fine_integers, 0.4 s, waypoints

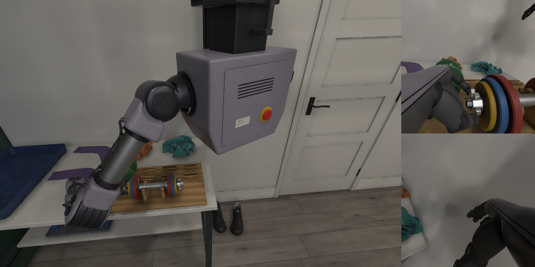R 498 -312 1232, 22 -6 -97, 97 11 21, 96, tips 15 -12 123, 26 105 124, 5 106 125, -16 106 122, -40 102 103. L 350 353 887, -9 -74 -67, -92 32 -23, 20, tips 14 -22 124, 23 -70 125, 5 -45 63, -12 -42 56, -28 -40 51. Base. Camera -424 364 1590, 75 -43 -51, -51 -86 -2
49845,-31209,123165,19658,21789,1572,9600,1500,-1208,12305,2592,10546,12443,500,10635,12531,-1610,10622,12173,-3973,10204,10317,35023,35263,88721,13279,-20861,8507,2032,1404,-2210,12402,2257,-7030,12513,500,-4455,6317,-1171,-4226,5604,-2764,-3967,5098,0,0,0

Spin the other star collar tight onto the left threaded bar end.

49841,-31198,123159,19657,21789,1569,9600,1499,-1201,12307,2591,10539,12445,500,10631,12533,-1610,10615,12175,-3972,10200,10320,35143,35279,88786,13584,-20575,7599,2206,1399,-2108,12401,2258,-7135,12513,500,-4460,6314,-1161,-4230,5596,-2743,-3974,5091,6,7,0
